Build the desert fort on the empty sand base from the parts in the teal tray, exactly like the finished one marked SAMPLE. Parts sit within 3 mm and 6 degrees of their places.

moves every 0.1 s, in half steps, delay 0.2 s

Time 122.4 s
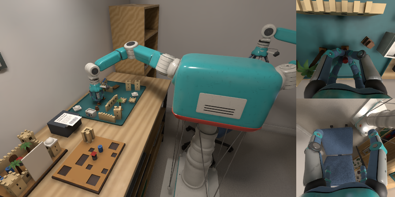C533 R671595488501600500404501527126t500427623i572500623m500572623r428500623e728556447 L418649469499600498548498412008t500510623i511500623m500489623r490500623e475578512

L523432443500476500500
L534438419502466500500
L540452404502460498500
L541464398500456498500
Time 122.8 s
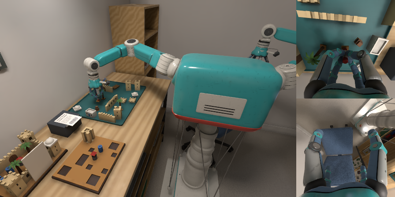C533 R671595488501600500404501527126t500427623i572500623m500572623r428500623e728556447 L421638463499600498556499417007t500509622i511500622m500489623r491500623e475574511

L541472396500454500500
L543478396500456500500
L545484395500456500500
L543488394500456500500
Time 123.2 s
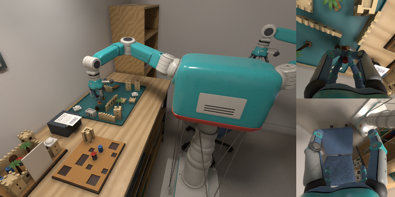C533 R671595488501600500404501526126t500427623i572500623m500572623r428500623e728556447 L430630442500600499579499438007t500509622i511500622m500489623r491500623e469570504

L543492394500454498500
L545496393498454498500
L545498395498456500500
L545500395500456500500
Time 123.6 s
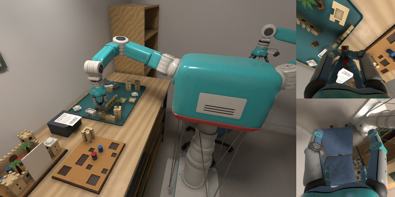C533 R671595488501600500404501526126t500427623i572500623m500572623r428500623e728556447 L440627420500600499595499468007t500509622i511500622m500489623r491500623e459566490

L543504396500456500500
L543510396500456498500
L543514398498456498500
L543522398498456500500
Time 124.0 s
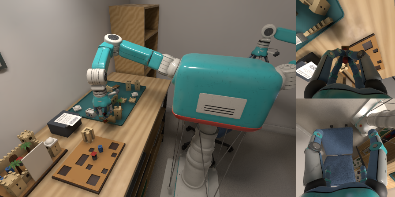C533 R671595488501600500404501526126t500427623i572500623m500572623r428500623e728556447 L450628397500600499600500500007t500509622i511500622m500489623r491500623e452559469

L541528400498456500500
L537538411500460500500e516490387
L531544425500468500500
L520542451498480500500
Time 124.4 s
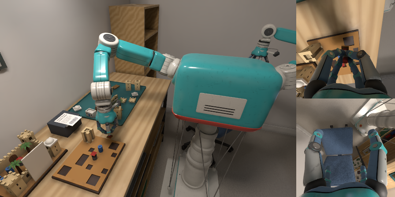C533 R671595488501600500404501526126t500427623i572500623m500572623r428500623e728556447 L460633376501600499594499533007t500509622i511500622m500489623r491500623e453555444

L511536476498490500500
L503520494
L500506498
hold
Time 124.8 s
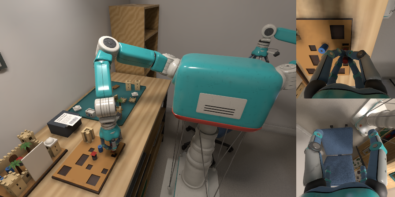C533 R671595488501600500404501526126t500427623i572500623m500572623r428500623e728556447 L465642364501600500588499548007t500509622i511500622m500489623r491500623e456555429

hold
L500502500500498498500
L500506502498496498500
L500508502
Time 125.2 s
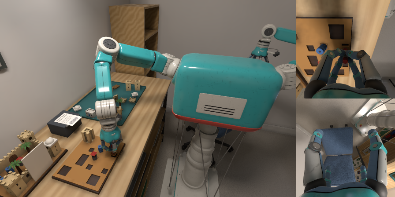C533 R671595488501600500404501526126t500427623i572500623m500572623r428500623e728556447 L465643364501600499587500548007t500509622i511500622m500489623r491500623e456556428

L500510500500498500500
L500514498
L500516500
hold
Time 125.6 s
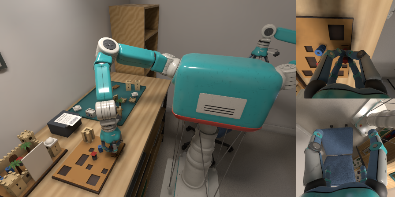C533 R671595488501600500404501527126t500427623i572500623m500572623r428500623e728556447 L465645364502600498586499550007t500509622i511500622m500489623r491500623e455557428

L500502500
hold
hold
Lt500494497i491500495m500509495r510500494
